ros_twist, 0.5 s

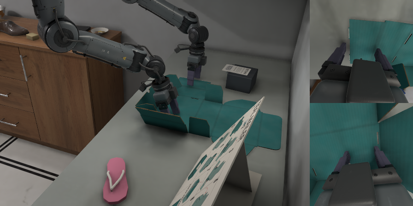R 366 -29 19, 35 -5 -94, -15 -99 0, 75. L 420 292 23, -2 -7 -100, -24 -97 7, 90. Base. Camera 478 -994 670, -16 84 -52, 98 19 0

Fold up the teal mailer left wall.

right_twist: {linear: {x: 0.000, y: 0.000, z: 0.000}, angular: {x: 0.00, y: 0.00, z: 0.00}}
right_gripper: {position: 0.075}
left_twist: {linear: {x: -0.005, y: -0.023, z: -0.009}, angular: {x: -0.02, y: -0.13, z: 0.00}}
left_gripper: {position: 0.090}
cmd_vel: {linear: {x: 0.000, y: 0.000}, angular: {z: 0.000}}
